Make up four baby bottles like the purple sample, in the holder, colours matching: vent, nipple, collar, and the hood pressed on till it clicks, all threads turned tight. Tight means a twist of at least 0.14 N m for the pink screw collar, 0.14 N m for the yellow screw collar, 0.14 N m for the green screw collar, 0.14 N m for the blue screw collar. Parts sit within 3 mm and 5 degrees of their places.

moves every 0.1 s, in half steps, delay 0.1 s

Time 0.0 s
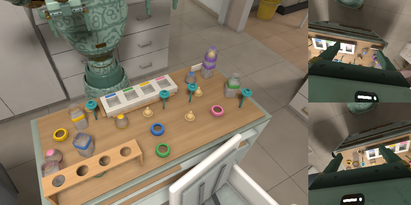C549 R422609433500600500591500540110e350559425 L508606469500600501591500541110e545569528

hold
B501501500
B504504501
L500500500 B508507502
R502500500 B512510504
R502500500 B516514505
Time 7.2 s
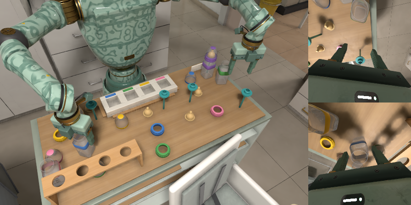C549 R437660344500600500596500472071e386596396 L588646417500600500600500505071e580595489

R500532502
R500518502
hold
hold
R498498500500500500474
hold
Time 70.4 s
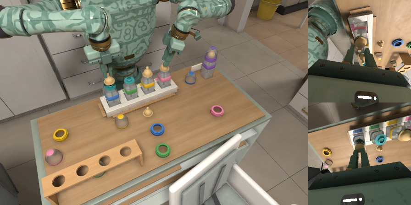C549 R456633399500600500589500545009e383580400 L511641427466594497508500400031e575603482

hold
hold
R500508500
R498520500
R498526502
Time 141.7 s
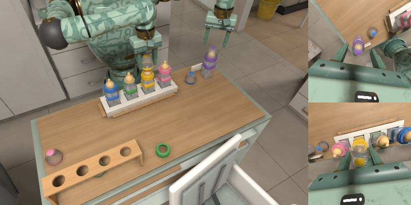C549 R493638417504600492411499454054e423588397 L564630443500600500405500530066e587597507

R498538500489500494500
R500528500
R501516496
R503506493504500501500
R503502493513500506500
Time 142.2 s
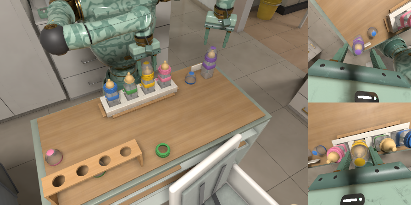C549 R493646417507599486411500454054e422593396 L564630443500600500405500530066e587597507

R500504498520500511500
R498506502518500510500
R499506504511500506500
R498506502
R500504500502500500500
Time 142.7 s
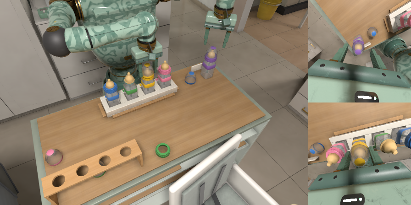C549 R493647417500600500411500454054e423594396 L564630443500600500405500530066e587597507

hold
hold
L500498500
R500506500498500500490
R498512500
R500518500
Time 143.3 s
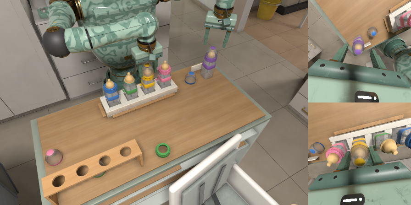C549 R493647417500600500411500454053e423595396 L564629443500600500405500530066e587597507

R500524498
R500528498
R500532498
R500532498
hold
R500528498
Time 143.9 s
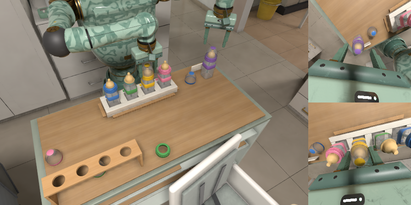C549 R493647417500600500411500455053e423595396 L563629443500600500405500530066e587597507

R500520498
R500512498
R500508498
R500504498
hold
hold
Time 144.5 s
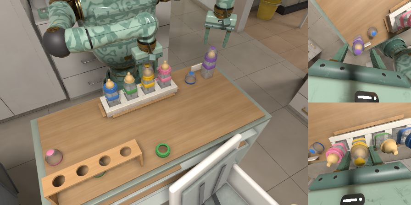C549 R493647417500600500411500454053e423595396 L564629443500600500405500530066e587597507

R500500500500500500500
hold
hold
hold
R498500500500500500519
hold
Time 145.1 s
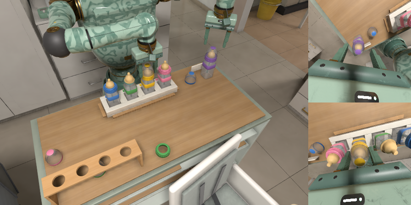C549 R493647417500600501411500454056e423595396 L564629443500600500405500530066e587597507

hold
R500500502
R500494502498500500500
R500482500
R498460500
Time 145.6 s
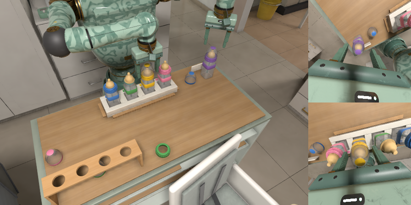C549 R493646417500600500411500454072e423594396 L564629443500600500405500530066e587597507

R496428499
R484416488500502500500
R461434465500504500500
R437468442500506500500
R423506426500508500500
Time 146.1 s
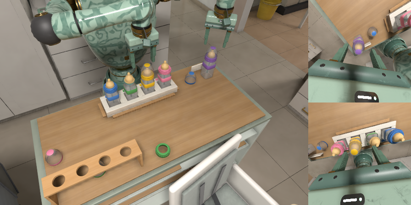C549 R487630411500600500410500456072e418584397 L564629443500600500405500530066e587597507

R416528419500508500500
R416536419500508500500
R416536421500508500500
R416536421500508502500
R416538419498508500500
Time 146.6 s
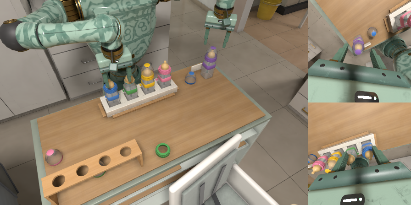C549 R464638390500600500407500463072e394588395 L564629443500600500405500530066e587597507

R416538419498508500500
R416536421500506500500
R418534421500508500500
R418536419498508500500
R418536419498508500500
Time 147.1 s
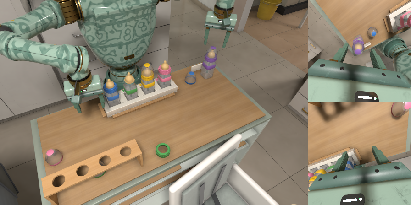C549 R441648368500600500405501470072e376594399 L564629443500600500405500530066e587597507

R416536419498508500500
R416536419498508500500
R420534421498508500500
R422532424500506500500
R434528435500506500500
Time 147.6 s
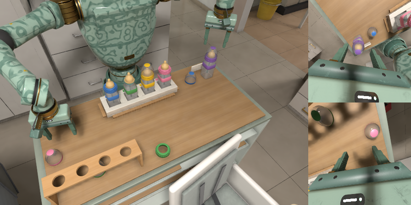C549 R418658346500600500403500477072e370599401 L564629443500600500405500530066e587597507

R455520454
R476510473498502502500
R490502489
hold
hold
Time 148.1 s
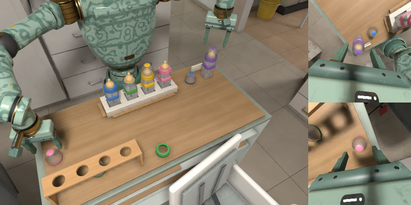C549 R408662337499600500402500479072e373601400 L564630443500600500405500530066e587597507

hold
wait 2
R500510500
R500522498498500498500
R502534498
R500544498
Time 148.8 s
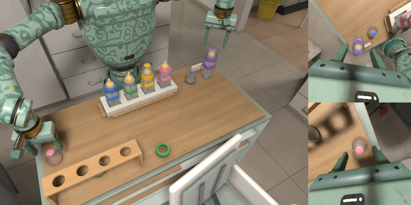C549 R409665337500600499402500479072e373602400 L564630443500600500405500530066e587597507

R500546498
R500542500
R500534502
R500524502
R500512500
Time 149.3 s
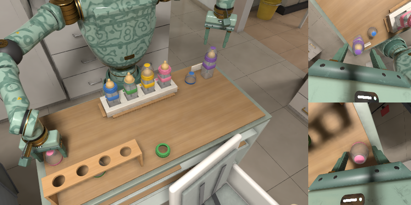C549 R409677337500600500402500479072e374608399 L564630443500600500405500530066e587597507

hold
hold
R498498502500500500477
hold
hold
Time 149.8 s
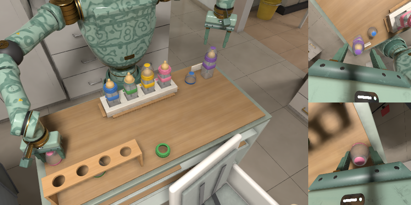C549 R409678337500600499402500479054e374608399 L564630443500600500405500530066e587597507

hold
R500498500500500500494
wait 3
R502484502
R507466507500502500500
R524450525500504500500
R545442544500506500500
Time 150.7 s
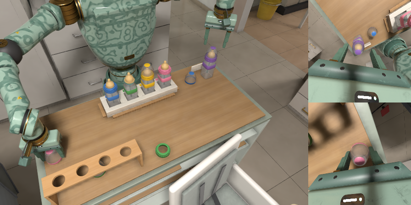C549 R409674337500600499402500480054e373607399 L564630443500600500405500530066e587597507

R566444563502510500500
R582450575502512500500
R588452580502514500500
R588454580502514502500
R586454580502512500500
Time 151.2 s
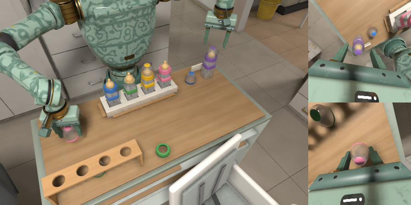C549 R428660353500600499401500489054e372601400 L564630443500600500405500530066e587597507

R586454580502512500500
R588452580502514500500
R588454580502514500500
R586454580500512500500
R586452580500512500500
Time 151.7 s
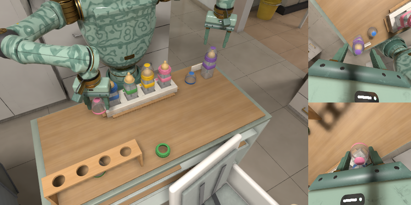C549 R452648374500600499400500502054e382596397 L564630443500600500405500530066e587597507

R586454578502512500500
R586454578502512500500
R586454578500512500500
R586454578500514500500
R586454578502514498500
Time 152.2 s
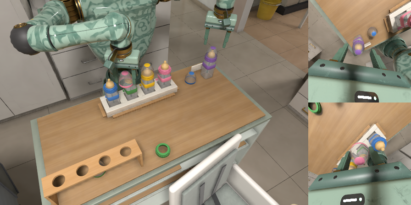C549 R476635395499600499401500513054e404590394 L564630443500600500405500530066e587597507

R586454578502512498500
R586454578500512500500
R584456577500512500500
R581470573500512498500
R572490566500510498500
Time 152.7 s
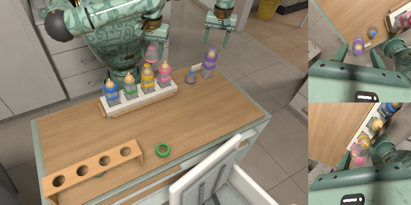C549 R500623416499600500403499525054e431582401 L564630443500600500405500530066e587597507

R549530543500506498500
R523562519500504498500
R505564505
R498546500
R498522500
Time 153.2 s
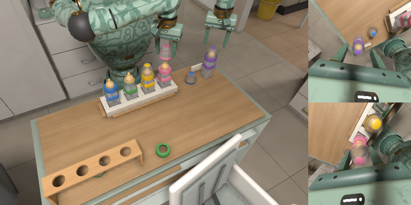C549 R511631426500600500405500531054e443588405 L564630443500600500405500530066e587597507

hold
hold
hold
hold
R500508502492500503500
R501520504485500506500
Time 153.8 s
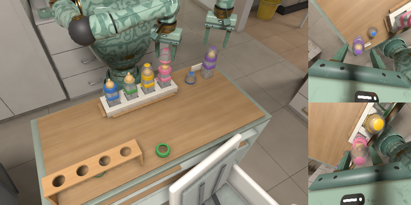C549 R511634426500600499405500531054e443590405 L564630443500600500405500530066e587597507

R503532506481500507500
R503540506480500505500
R501538504486500504500
R498528502
R497514496502500500500
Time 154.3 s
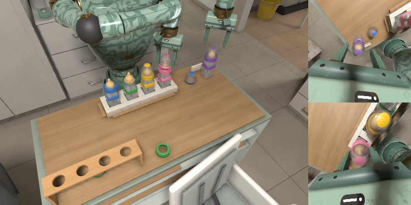C549 R512644427494599484405500531054e448590408 L564630443500600500405500530066e587597507

R497506490504500497500
R497504492513500494500
R499506496521500493500
R500508500519500493500
R501506504514500496500
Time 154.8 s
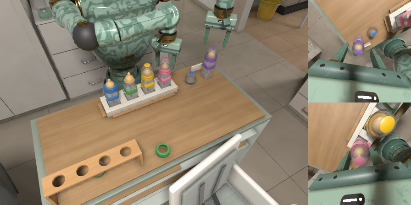C549 R511646426498600496405500531054e444595405 L564630443500600500405500530066e587597507

R500506502506498497500
hold
hold
hold
R500510502500500500490
R500516502
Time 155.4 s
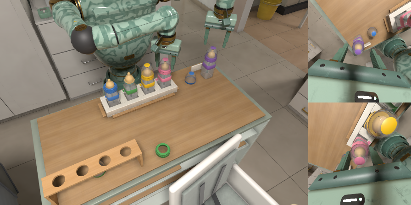C549 R511646426500600500405500531054e443597403 L564630443500600500405500530066e587597507

R500522500
R500528500
R500530500
R502530498
R502528498
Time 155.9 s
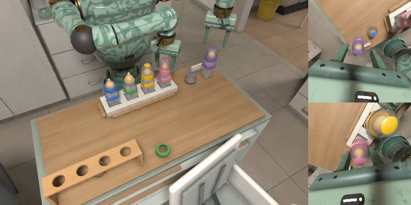C549 R511647427501600500405501531054e442598403 L563629443500600500405500530066e587597507

hold
R500518500
R500510500
R502504498
R502500500
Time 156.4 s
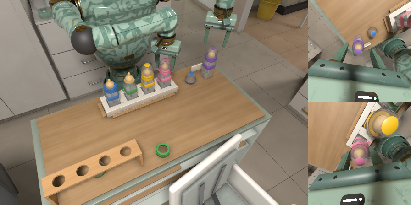C549 R511647426500600500405500531054e442598403 L564630443500600500405500530066e587597507

R500500500
hold
hold
R500500500500500500518
hold
hold
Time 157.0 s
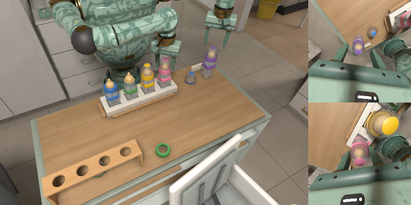C549 R511647426500600500405500531062e443598403 L564629443500600500405500530066e587597507

hold
R498496502
R500482502
R500464500
R498436498
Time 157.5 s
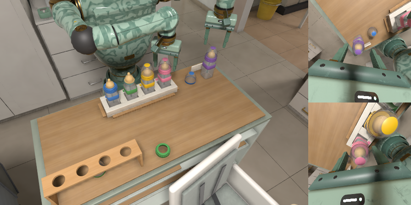C549 R511646426500600500405500531072e443597403 L564629443500600500405500530066e587597507

R499416490498496500500
R496432460492486501500
R496466428486474504500
R496510402482466503500
R496540389480462501500
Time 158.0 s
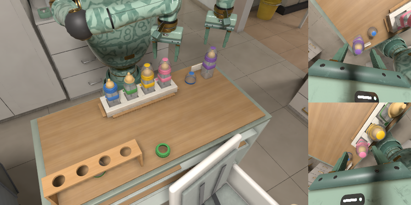C549 R511630418499600495402500520072e441584405 L564629443500600500405500530066e587597507

R496552385480460501500
R496554387480458499500
R498554387479458497500
R499554385479460495503
R499556385479460493500
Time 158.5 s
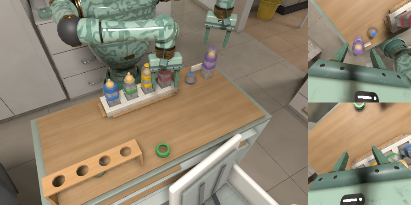C549 R510643387504597477402500483072e435589401 L564629443500600500405500530066e587597507

R500554387478458491500
R500554389480458489500
R500554391480460489500
R501552397482462488500
R503548411484466488500
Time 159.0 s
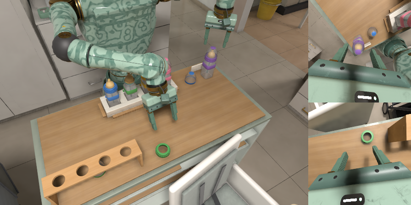C549 R509657356522591465415500447075e428601397 L564629443500600500405500530066e587597507

R502542443491480491500
R501532476495492495500
R499518494
hold
R500500502
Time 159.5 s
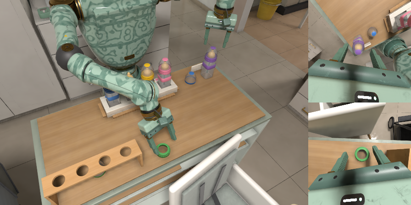C549 R510667343533587463425500433075e428610397 L564630443500600500405500530066e587597507

hold
R500500502
hold
hold
hold
R496508501500498500500
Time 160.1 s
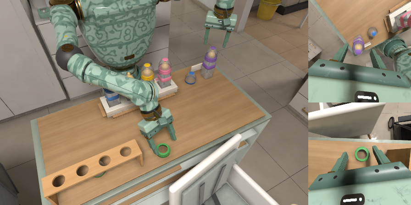C549 R510668343533587463425500433075e428611397 L564630443500600500405500530066e587597507

R494518501
R494530503
R494538503
R496534503
R498522500
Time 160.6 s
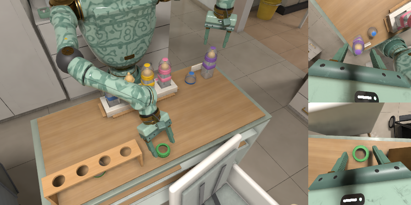C549 R508674343533587463426500433075e427614397 L564630443500600500405500530066e587597507

R498512500
hold
hold
R500498502500500500476
hold
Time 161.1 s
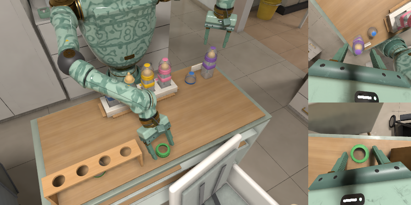C549 R508677343533587463426500433075e427616397 L564630443500600500405500530066e587597507

hold
hold
hold
R500498500500500500496
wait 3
R498484502
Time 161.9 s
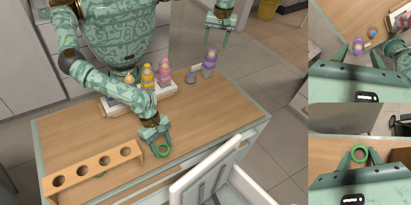C549 R508677343533587463426500433054e427616398 L564630443500600500405500530066e587597507

R497466505500498498500
R490440518500490500500
R483424535500480500500
R470422561500466500500
R458428585500452500500
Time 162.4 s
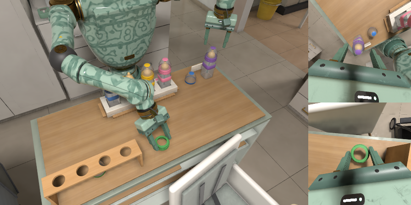C549 R507666347536587465431500428054e421610395 L564630443500600500405500530066e587597507

R452436598502444500500
R450440602502440502500
R448442604502440502500
R446442605502440502500
R446442605502440500500
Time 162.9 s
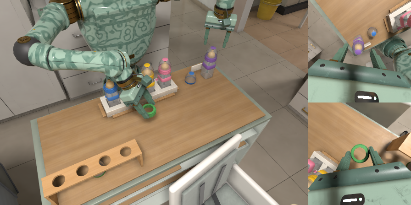C549 R495648372548587486474499403054e397601394 L564630443500600500405500530066e587597507

R446444605502440500500
R446442603502440502500
R446446601502442502500
R454466587502450502500
R463490566502460500500
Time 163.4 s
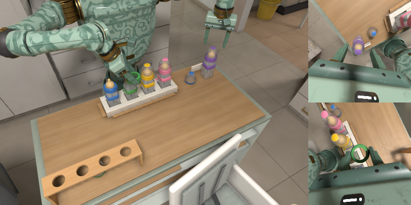C549 R480633399548587513527499404054e382595397 L564630443500600500405500530066e587597507

R479514537502476500500
R492524515
R499516504
hold
R498500502
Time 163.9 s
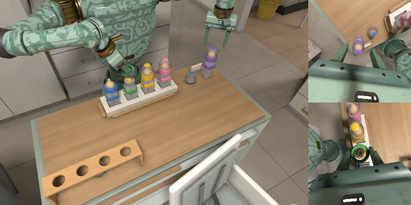C549 R476635408545587523545500411054e379597398 L564630443500600500405500530066e587597507

hold
hold
R498508500503500493500
R496516499508500485500
R493528497511500476500
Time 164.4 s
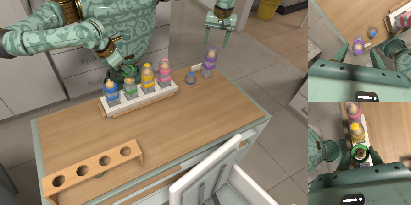C549 R475636409546586523545500411054e378598398 L564630443500600500405500530066e587597507

R493536497512498474500
R496534499510500484500
R500526500
R507514503498500500500
R509506507496500503500
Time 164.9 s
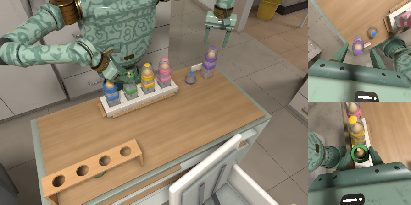C549 R474644408559575530545500411054e370607401 L564629443500600500405500530066e587597507

R507504505492500515500
R503506504488500526500
R500504500487500524500
R498504498490500516500
R496506499
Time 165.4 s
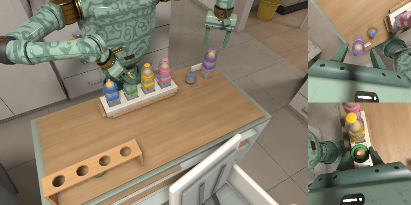C549 R476646409547585524546500411054e377603398 L564630443500600500405500530066e587597507

R498510502
hold
hold
R498504500500500502500
hold
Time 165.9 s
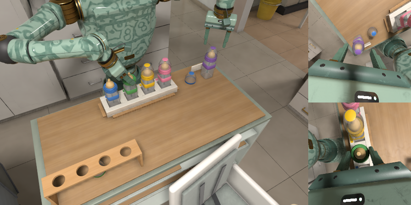C549 R476647408545587522545499411054e378603398 L564630443500600500405500530066e587597507

hold
R500500500500500500500
hold
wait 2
R498500500500500500512
hold
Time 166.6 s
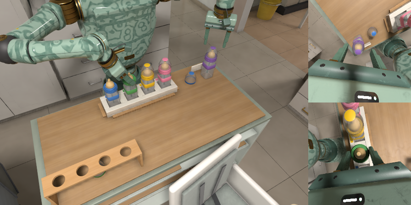C549 R476647408544587522545500411054e378603397 L564630443500600500405500530066e587597507

hold
R500498502
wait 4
R498502500492500515500
R496506501483500533500
R498506500478500542500
